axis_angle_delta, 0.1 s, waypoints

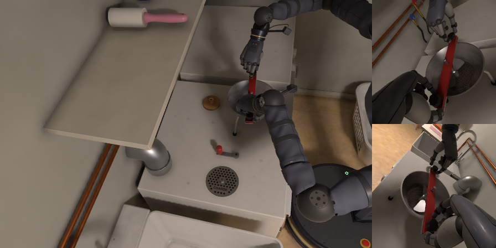R 486 -290 1019, -1 -1 -100, 43 90 -1, 19, tips 16 23 124, 16 71 125, 6 43 69, -10 41 60, -22 41 54. L 511 -67 1019, 1 0 -100, -56 83 0, 20, tips 14 -22 124, 15 -72 125, 7 -43 71, -10 -40 63, -22 -40 56. Base. Camera 591 599 1915, 15 -57 -81, -99 -7 -13

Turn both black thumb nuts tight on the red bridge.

right position: 0.1 0.0 0.0; rotation: 0.00 0.00 1.00 25.0; gripper: 2.1; thumb: -0.1 0.1 0.0; index: -0.1 -0.1 0.0; middle: 0.0 0.0 0.4; ring: 0.0 -0.1 0.5; little: 0.1 -0.2 0.5
left position: 0.2 -0.1 0.0; rotation: 0.00 0.01 1.00 25.4; gripper: 1.9; thumb: 0.1 -0.1 0.0; index: 0.0 0.0 0.0; middle: 0.0 0.0 0.2; ring: 0.0 0.0 0.3; little: 0.1 0.0 0.3
base: 0.0 0.0 0.0
